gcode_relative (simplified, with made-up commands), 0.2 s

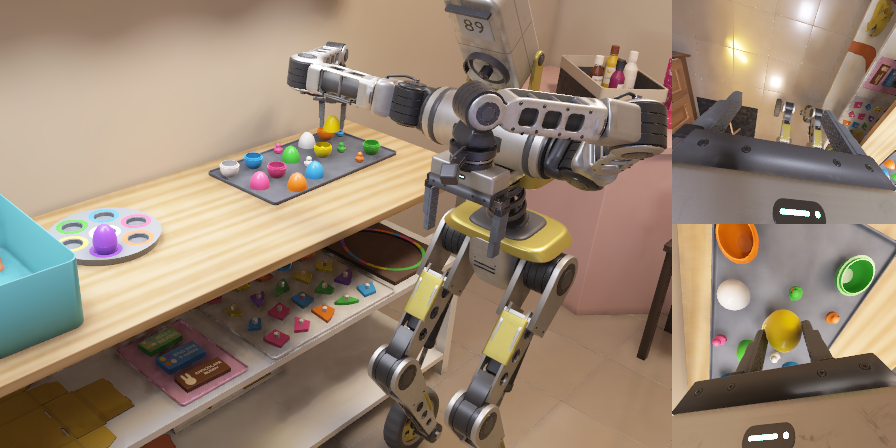R -151 -654 102, -1 -1 -100, -57 82 0, 48. L 499 235 328, 0 0 -100, 0 -100 0, 110. Base. Camera 1406 796 882, -66 -60 -46, -69 72 5

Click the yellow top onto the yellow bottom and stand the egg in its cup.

T1 G91 G1 X28.2 Y4.4 Z0.7 A0.0 B0.0 C0.0 S46.1
